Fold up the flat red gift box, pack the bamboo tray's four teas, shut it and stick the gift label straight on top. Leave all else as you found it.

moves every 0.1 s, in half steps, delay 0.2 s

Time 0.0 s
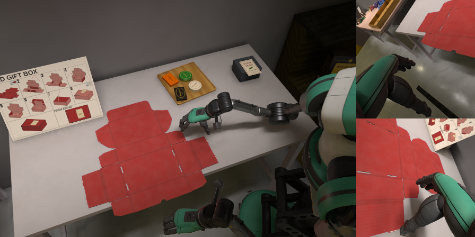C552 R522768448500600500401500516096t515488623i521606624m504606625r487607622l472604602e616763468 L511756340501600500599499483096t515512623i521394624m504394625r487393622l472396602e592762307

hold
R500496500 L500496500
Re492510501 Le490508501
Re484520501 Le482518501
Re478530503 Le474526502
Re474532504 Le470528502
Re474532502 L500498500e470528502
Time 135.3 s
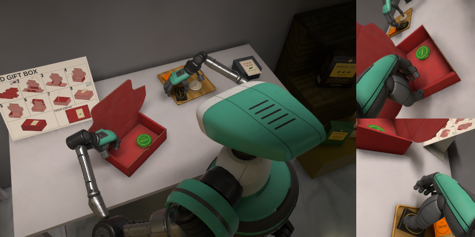C552 R504772513500600500402500480067t515506625i521588626m504588625r488589622l472590609e592735472 L437763416500600500443500418027t514475624i521432625m504431626r487431622l473430609e454736326

R505500518
hold
hold
R502528498
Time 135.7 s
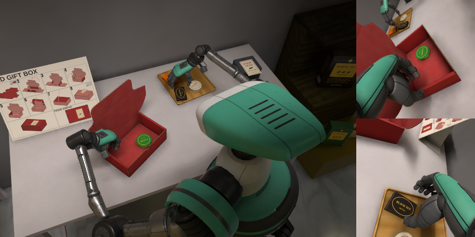C552 R506772522499600501402499480067t515506625i521588626m504588625r488589622l472590609e590733473 L437763416500600500443500418027t514475624i521432625m504431626r487431622l473430609e454736326

R504554500
R504562498
R504548500
R506532500
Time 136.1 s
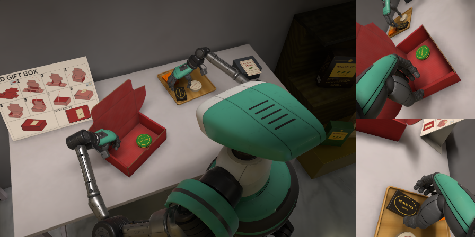C552 R506779522499600501402500480067t515506625i521588626m504588625r488589622l472590609e590736471 L437763416500600500443500418027t514475624i521432625m504431626r487431622l473430609e454736326

R508516501
R512506501500500500500
R516504503
R514508503
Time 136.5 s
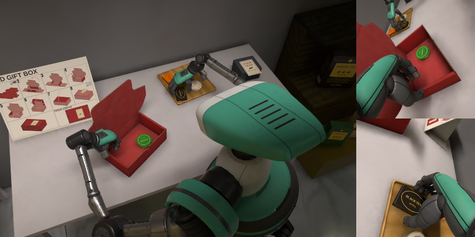C552 R507785522499600501402500480067t515506625i521588626m504588625r488589622l472590609e590737470 L437763416500600500443500418027t514475624i521432625m504431626r487431622l473430609e454736326

R510512503
R506510502
hold
hold
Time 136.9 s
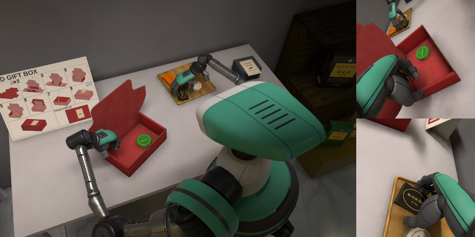C552 R510787522499600501402500480067t515506625i521588626m504588625r488589622l472590609e591738470 L437763416500600500443500418027t514475624i521432625m504431626r487431622l473430609e454736326

Rt500502500i500499500m500497500r500498500l500497500
Rt500504500i500497500m500495500r500496500l500495500
Ri500496500m500495500r500495500l500495500
Rt500504500i500496500m500495500r500495500l500495500
Rt500504500i500496500m500495500r500495500l500495500
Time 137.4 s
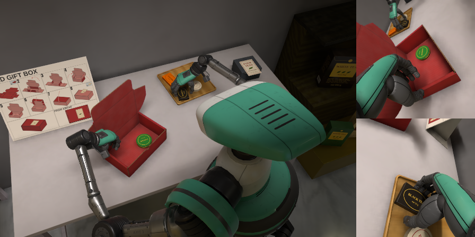C552 R510787522499600501402500480062t515509625i521586626m504585625r488586622l473586609e591738470 L437763416500600500443500418027t514475624i521432625m504431626r487431622l473430609e454736326

Rt500504500i500496500m500495500r500495500l500495500
Rt500504500i500496500m500495500r500495500l500495500
Rt500499500i500496500m499500500r500495500l500495500
Ri500495500m500501500r500500499l500495500
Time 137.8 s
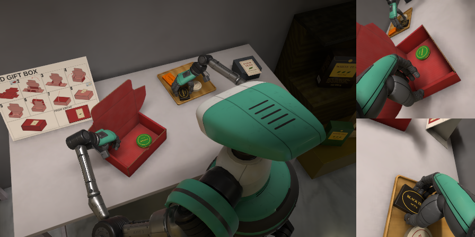C552 R510787522499600501402500480054t515512625i521582626m504580625r488580622l473579609e591738470 L437763416500600500443500418027t514475624i521432625m504431626r487431622l473430609e454736326

Ri500495500r500501500l500495500
Ri500495500l500495500
Rt500503500i500499500m500499500l500502500
Rt500508499i500498499m500498499r500499500
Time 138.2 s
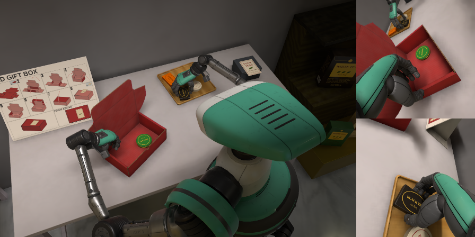C552 R510787522499600501402500480054t515511625i521578626m504580625r488579622l473573609e591738470 L437763416500600500443500418027t514475624i521432625m504431626r487431622l473430609e454736326

Rt501512499i500496499m500497499
Rt501512499i500494499m500497500r500498499
Rt501512499i500492499m500496500l500499500
Ri500491499
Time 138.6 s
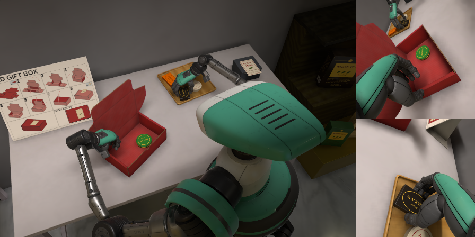C552 R510787522499600501402500480051t515513624i521579625m504579625r488579622l473576609e591738470 L437763416500600500443500418027t514475624i521432625m504431626r487431622l473430609e454736326

Rm500496499r500499500
hold
R500494500 L502500494
R500466498 L506500470
R498432494 L512498441
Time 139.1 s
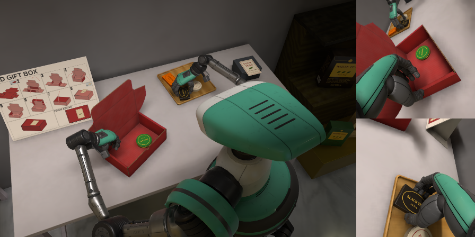C552 R510787522499600501402500480050t515513624i521578625m504578625r488579621l473575609e591738470 L437763416500600500443500418027t514475624i521432625m504431626r487431622l473430609e454736325

R490416467 L516498413
R482422435500498500500 L520500401
R474440409 L518500405
R469454398498498500500 L515500423
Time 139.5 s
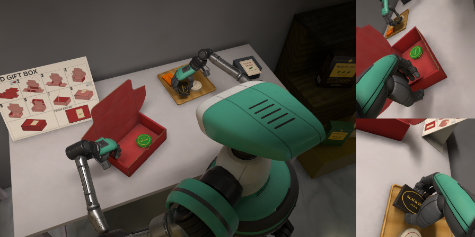C552 R508773516500600501402500479050t515513624i521578625m504578625r488578621l473575609e596735471 L440763401500600500443500418027t515475624i521432625m504431626r487431622l473430609e456737310

R467466390498498500500e520500495 L509500455
R463468390498498500500 L505500484
R455472395498496500500
R445480395498494500500 L500500500
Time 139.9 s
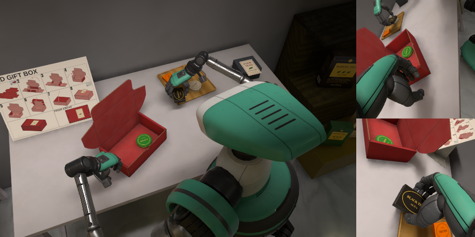C552 R502764495500600502402500479050t515513624i521578625m504578625r488578621l473575609e600735470 L442763390500600501443500418027t515475624i521432625m504431626r487431622l473430609e459736299

R436486402498494500500
R428492404498492500500
R424496409498492502500
R424498409500492502500
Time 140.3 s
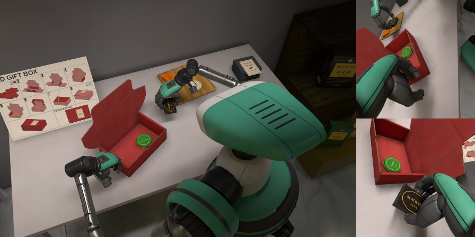C552 R489761474500600501403500474050t515513624i521578625m504578625r488578621l473575609e590739469 L442763390500600500443500418027t515475624i521432625m504431626r487431622l473430609e458736299

R424498409500492500500
R424496409500490500500
R424496409500490502500
R424496409500492502500
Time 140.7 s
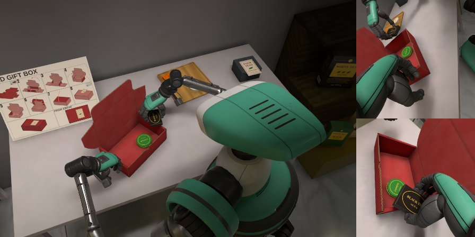C552 R473761456500600501405500468050t515513624i521578625m504578625r488578621l473575609e574742466 L442763390500600500443500418027t515475624i521432625m504431626r487431622l473430609e458736299

R424496409500492500500
R424496411500492500500
R433496418500494502500
R443496431498494502500t499512499
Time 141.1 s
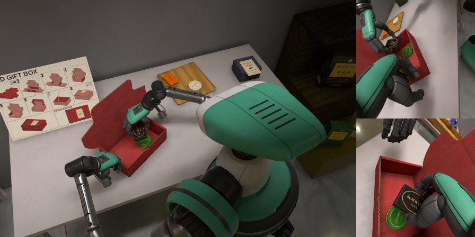C552 R457760437500600501407501463050t516513624i521578625m504578625r488578621l473575609e556743459 L442763390500600500443500418027t515475624i521432625m504431626r487431622l473430609e458736299

R467498460
hold
hold
R502498502500500502500
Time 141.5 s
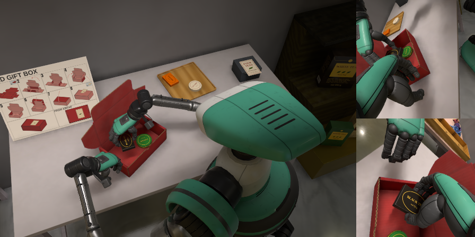C552 R449760428500600500408500460050t514513624i521578625m504578625r488579621l473575609e548742455 L442763390500600500443500418027t515475624i521432625m504431626r487431622l473430609e458736299

R500504500
R500534500
R500568498
R500592500t501513499i499493500
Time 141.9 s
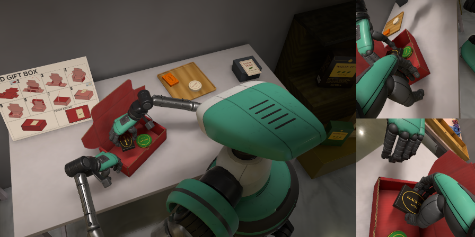C552 R449762428499600500408499460050t514513624i521578625m504578625r488579621l473575609e549743454 L442763390500600500443500418027t515475624i521432625m504431626r487431622l473430609e458736299

R500598500
R502584500
R502562498
R502540498
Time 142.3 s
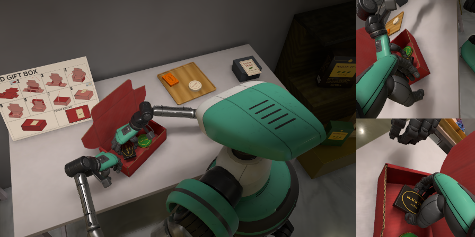C552 R449781428499600500408500460050t515513625i520578626m504578625r488579621l473575609e553748451 L442763390500600500443500418027t515475624i521432625m504431626r487431622l473430609e458736299

R500530500
hold
R500504500
hold
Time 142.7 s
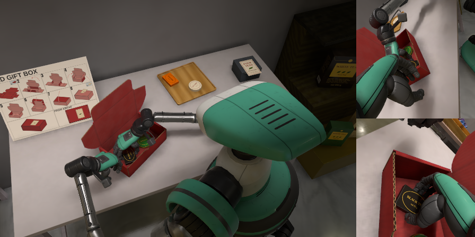C552 R449787428499600500408499460050t515513625i520578626m504578625r488578621l473575609e554750450 L442763390500600500443500418027t515475624i521432625m504431626r487431622l473430609e458736299

hold
Rt501506500i500496500m500498500
Rt500501500i500500501m500499500r500501500
Rt500499500i500501500m500501500l500501500
Rt500499500i500502500m500502500r500502500l500502500
Rt500498500i500503500m500503500r500503500l500503500
Rt500497500i500503500m500503500r500503500l500504500
Rt500491500i500511499m500508500r500508500l500512500
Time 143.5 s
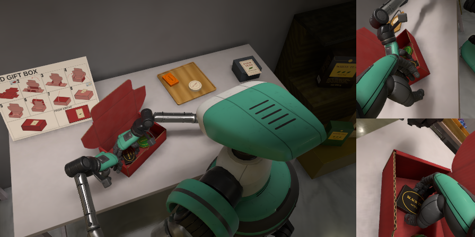C552 R449787428499600500408499460054t515511625i520579626m504580625r488580621l473577609e554750450 L442763390500600500443500418027t515475624i521432625m504431626r487431622l473430609e458736299

Rt500491500i501512499l500512500
Rt500492499
Rt500494499i500501500r500502500l500503499
R502484500t500499499i500498500
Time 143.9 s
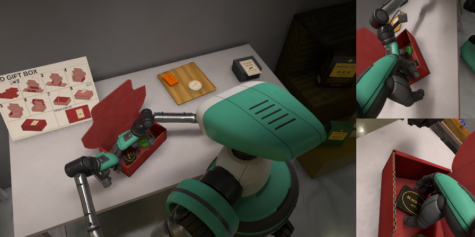C552 R449787428499600500408499460071t515504625i521591625m504587625r488588621l473590609e554750450 L442763390500600500443500418027t515475624i521432625m504431626r487431622l473430609e458736299

R500452500t500505500i500497500m500499500
R498416500t501510501i500496500m500498500
R498394500t500502500i500499500m500501500
R511396509t500494500i500506500m500507500r500506500l499507498
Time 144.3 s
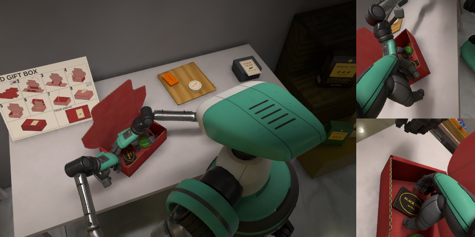C552 R449779428499600500408499460067t515506624i521588625m504587625r487589621l473587610e552748451 L442763390500600500443500418027t515475624i521432625m504431626r487431622l473430609e458736299

R530408526t500488500i500510500m500510500r500509500l499510496
R553438547500502498500m500508500r500508500l499509496
R572470563500504500500i500504500l499506497
R583496575l499505498
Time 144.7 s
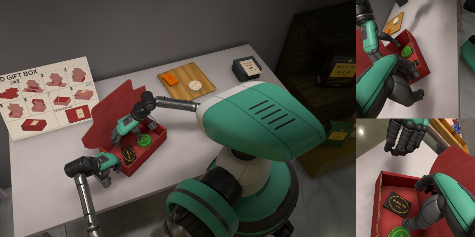C552 R454761433499600501408499461084t515497624i521596625m504596625r487597622l473593608e554743457 L442763390500600500443500418027t515475624i521432625m504431626r487431622l473430609e458736299

R589506576500502498500
R585506579500504498500
R582506583500506498500
R574508589500508498500
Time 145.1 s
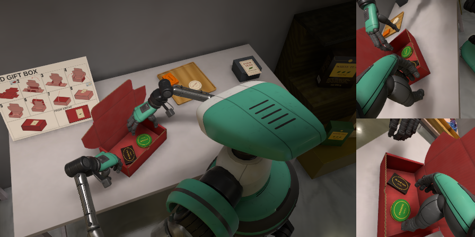C552 R474761450499600501407499464087t515496624i521597625m504597625r487598622l472598606e572744464 L442763390500600500443500418027t515475624i521432625m504431626r487431622l473430609e458736299

R568510594500508498500
R560512598500510500500
R559514600500512500500
R557514603500512498500
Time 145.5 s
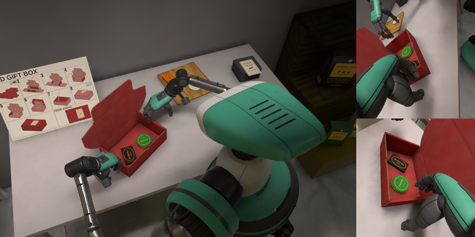C552 R486763467499600501405499469087t515496624i521597625m504597625r487598622l472598606e588741468 L442763390500600500443500418027t515475624i521432625m504431626r487431622l473430609e458736299

R557514603500512498500
R555514601502512500500
R557514601502512500500
R557512601502512498500
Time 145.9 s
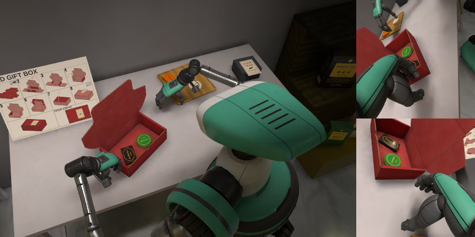C552 R498766487499600500403499477087t515496624i521597625m504597625r487598622l472598606e598737469 L442763390500600500443500418027t515475624i521432625m504431626r487431622l473430609e458736299

R557512603500512498500
R557514601500512500500
R557514601500512500500
R557512601502512500500
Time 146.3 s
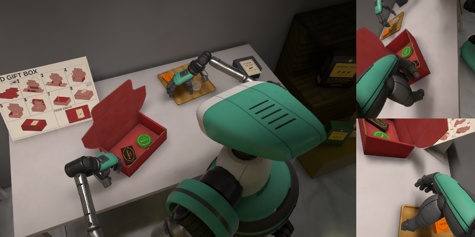C552 R509768508499600500401499485087t515496624i521597625m504597625r487598622l472598606e603733470 L442763390500600500443500418027t515475624i521432625m504431626r487431622l473430609e458736299

R557512601502512498500
R554512595502510500500
R547510583502510500500
R534508558
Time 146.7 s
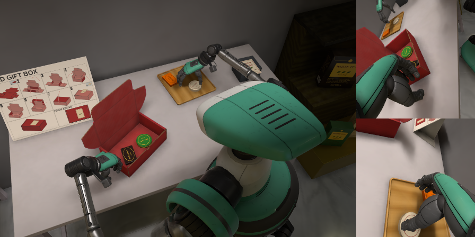C552 R521771528499600500400499493087t515496624i521597625m504597625r487598622l472598606e602731472 L442763390500600500443500418027t515475624i521432625m504431626r487431622l473430609e458736299

R516502527500504498500
R502500506
hold
hold
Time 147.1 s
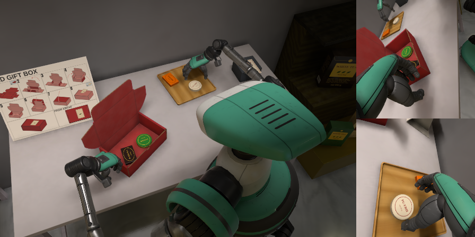C552 R525772536500600500400500496087t515496624i521597625m504597625r487598622l472598606e599730473 L442763390500600500443500418027t515475624i521432625m504431626r487431622l473430609e458736299

R500500500
R500504500
R500520498
R502540496
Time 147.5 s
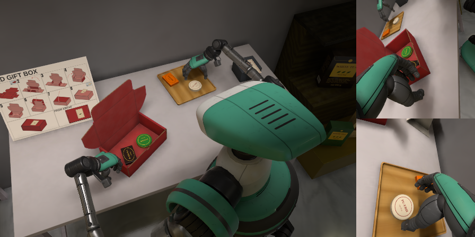C552 R525772536500600500400500496087t515496624i521597625m504597625r487598622l472598606e599730473 L442763390500600500443500418027t515475624i521432625m504431626r487431622l473430609e458736299

R502554496
R502558498
R500550500
R500536500
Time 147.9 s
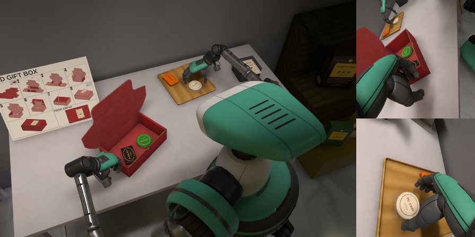C552 R525782535500600500400500496087t515496624i521597625m504597625r487598622l472598606e598733472 L442763390500600500443500418027t514475624i521432625m504431626r487431622l473430609e458736299

R500518500
hold
hold
Rt500503500i500497500m500497500r500497500l500498501
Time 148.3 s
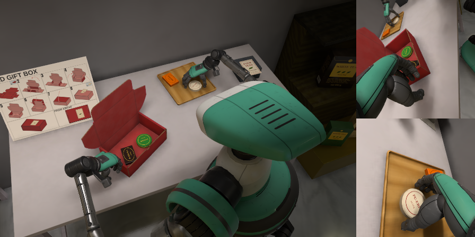C552 R525787535500600500400500496087t515496624i521597625m504597625r487598622l472598606e597735471 L442763390500600500443500418027t515475624i521432625m504431626r487431622l473430609e458736299

Rt500505500i500495500m500495500r500495500l500496502
Rt500505500m500495500r500495500
Rt500505500i500495500m500495500r500495500l500496502
Rt500505500i500495500m500495500r500495500l500496502
Rt500504500i500495500m500495500r500495500l500496502
